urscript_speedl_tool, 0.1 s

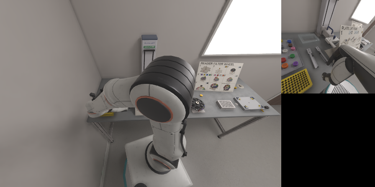R -174 652 412, -15 97 21, 78 -1 62, 19, tips 21 38 176, 22 95 178, 8 61 105, -14 57 94, -30 56 85. Base. Camera 766, 0 76 65, 100 0 0

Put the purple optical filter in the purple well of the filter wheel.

speedl(in_tool([0.000, 0.000, 0.000, 0.00, 0.00, 0.00]), a=5)
rq_move(218)
set_thumb([0.000, 0.000, 0.000])
set_index([0.000, 0.000, 0.000])
set_middle([0.000, 0.000, 0.000])
set_ring([0.000, 0.000, 0.000])
set_little([0.000, 0.000, 0.000])
set_base([0.037, 0.059, 0.00])
